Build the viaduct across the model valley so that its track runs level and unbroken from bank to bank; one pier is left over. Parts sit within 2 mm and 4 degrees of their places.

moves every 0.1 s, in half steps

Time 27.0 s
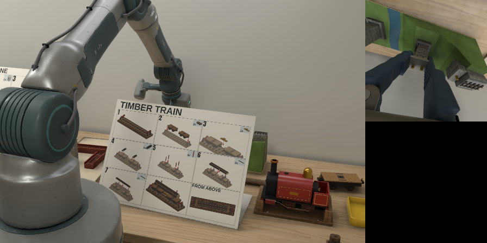C519 R496631596512595529406501533031e461511507

hold
hold
R500500496500500500518
hold
hold
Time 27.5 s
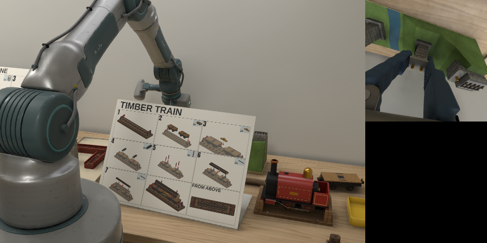C519 R496632596512595529406502533043e461511507

hold
hold
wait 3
R494480494
R486460492
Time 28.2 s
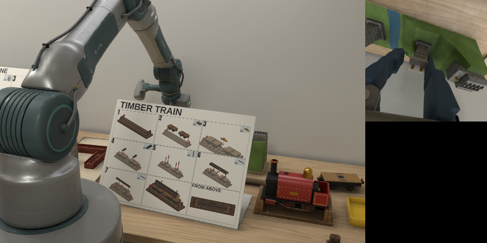C519 R496631596512595529406502533049e461510507

R479436489
R473426486
R444440490498500501500
R414464494497500502505
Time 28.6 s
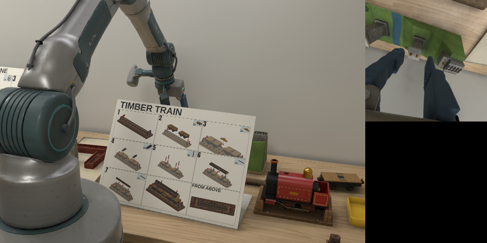C519 R491619594512595529406502534049e456501502

R395484497497498502500
R393492494498498504500
R393496491500498504500
R394496485500498504500
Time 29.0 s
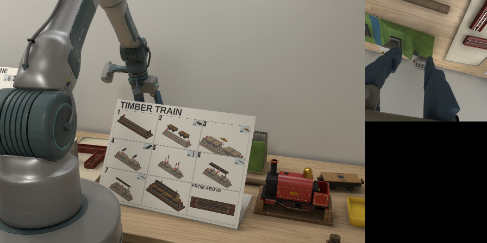C519 R465616594510596528405500532054e444496501

R396496480501498506500
R396496473501498506500
R397496467501498506500
R399498462499498506500
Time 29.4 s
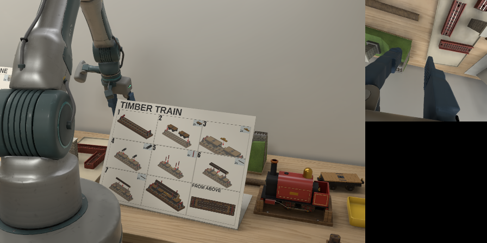C519 R446616590507596529405497531054e434491498

R403498454496498505500
R406498448493498504500
R411496440492498503500
R412498434489498502500
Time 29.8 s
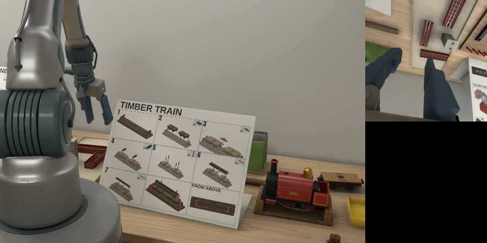C519 R425616580504596526405496530054e425487493

R416498430489500502500
R421502426488500500500
R425514424487498498500
R430530428488498500500
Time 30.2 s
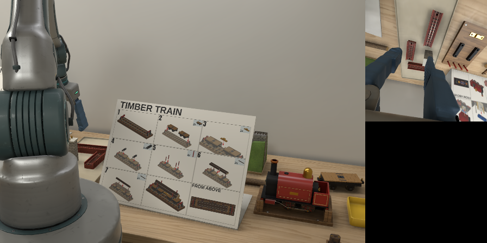C519 R405617563505598517405499530054e416484488

R446556447489500502500
R466576464492500503500
R485578483
R497566495
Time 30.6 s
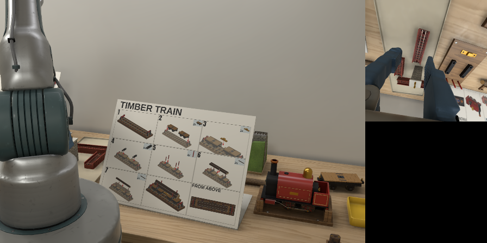C519 R396632555504599512405500530054e409491494

R500548500
R500532500500500500500
R502516499
hold
